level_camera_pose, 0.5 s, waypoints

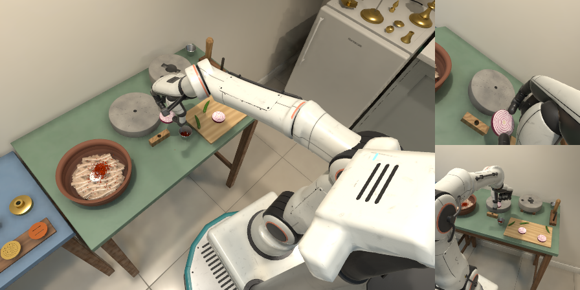R -80 768 594, 2 100 0, -68 1 73, 27, tips 22 32 156, 24 96 156, 9 64 89, -15 61 80, -31 59 73. Base. Camera 886, 9 84 53, 99 -11 0
R480692398502600500432501573027t500500500i500500500m500500500r500500500l500500500 B500500500

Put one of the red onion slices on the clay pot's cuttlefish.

R444697366501600500427501568012t500508498i501494498l501500500
